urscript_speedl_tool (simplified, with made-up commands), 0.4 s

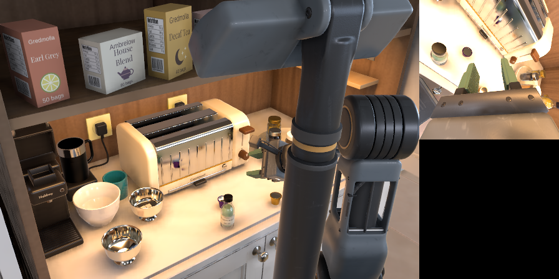R 126 567 901, -62 52 59, 13 -67 73, 45. Camera 732, 0 48 88, 100 0 0

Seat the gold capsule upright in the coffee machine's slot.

speedl(in_tool([-0.136, 0.004, -0.023, -0.04, 0.11, 1.07]), a=5)
rq_move(133)
